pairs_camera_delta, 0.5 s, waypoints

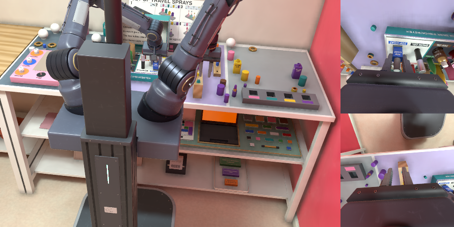R 149 -172 1596, -4 80 60, -99 -9 5, 26. L -68 -246 1766, 0 48 88, -99 -10 5, 26. Base. Camera 1749, 5 -79 -61

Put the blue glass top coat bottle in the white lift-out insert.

R: position x=+0 y=+0 z=+0 rotation rx=+0.0 ry=+0.0 rz=-0.1 | L: position x=+0 y=+6 z=+4 rotation rx=+0.1 ry=-0.4 rz=+0.0 grip=-6 | base forward=+0 left=+0 turn_left=+0.0
